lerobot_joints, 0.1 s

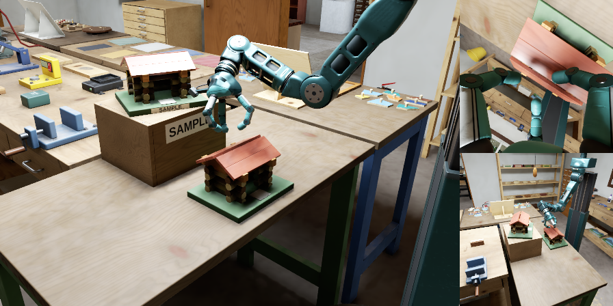R joints 8 26 88 61 -105 137, 481 83 193, -27 37 -89, -44 -87 -23, 54, tips 0 -35 140, 31 18 141, -30 18 140. Torso joints 824. Base. Camera 79 1079 648, 33 -84 -44, -93 -37 1
{"j1.pos": 8.3, "j2.pos": 26.2, "j3.pos": 87.9, "j4.pos": 60.8, "j5.pos": -105.1, "j6.pos": 137.0, "grip.pos": 36, "thumb_x.pos": 0.0, "thumb_y.pos": -34.6, "thumb_z.pos": 140.3, "index_x.pos": 30.6, "index_y.pos": 17.7, "index_z.pos": 140.6, "middle_x.pos": -30.4, "middle_y.pos": 17.6, "middle_z.pos": 140.2, "t1.pos": 823.9, "forward.pos": 0.0, "left.pos": 0.0, "turn_left.pos": 0.0}

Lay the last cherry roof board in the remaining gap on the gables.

{"j1.pos": 1.5, "j2.pos": 25.7, "j3.pos": 99.5, "j4.pos": 53.8, "j5.pos": -105.8, "j6.pos": 143.6, "grip.pos": 36, "thumb_x.pos": 0.0, "thumb_y.pos": -34.2, "thumb_z.pos": 140.6, "index_x.pos": 30.8, "index_y.pos": 17.9, "index_z.pos": 140.7, "middle_x.pos": -30.4, "middle_y.pos": 17.2, "middle_z.pos": 140.6, "t1.pos": 823.9, "forward.pos": 0.0, "left.pos": 0.0, "turn_left.pos": 0.0}
